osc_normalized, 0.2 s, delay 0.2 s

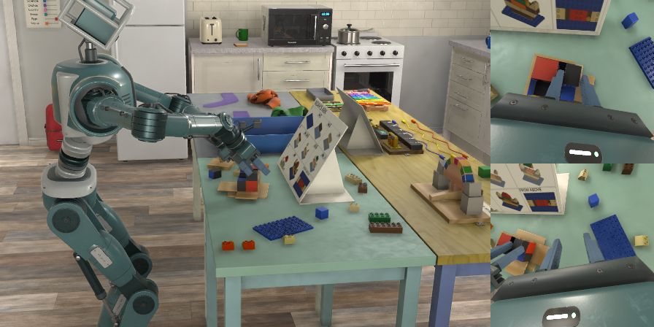R 530 -290 161, 66 13 -74, 19 -98 -1, 42. L 530 -105 90, 62 -21 -76, -32 -95 0, 32. Base. Camera 82 -2049 797, 21 92 -32, 98 -22 1

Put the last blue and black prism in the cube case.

[0.000, 0.000, 0.000, 0.000, 0.000, 0.000, 0.23, -0.098, 0.039, 0.114, 0.002, 0.007, -0.008, 0.41, 0.000, 0.000, 0.000]
